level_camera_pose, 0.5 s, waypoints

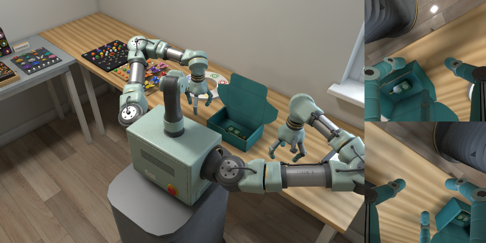R 366 873 796, -5 100 4, -76 -6 65, 76, tips 0 -46 147, 40 23 146, -40 23 146. L 49 888 1113, 0 100 1, -74 0 67, 73, tips 0 45 147, 39 -22 146, -38 -22 146. Base. Camera 1032, -2 66 75, 100 3 0
R591718449495600504424494565076t500500500i500500500m500500500 L512722528500600501426500567073t500500500i500500500m500500500 B500500500

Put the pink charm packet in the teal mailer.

R591718449496600504424494565076 L481718535500600501426499567073i500500501m499500500
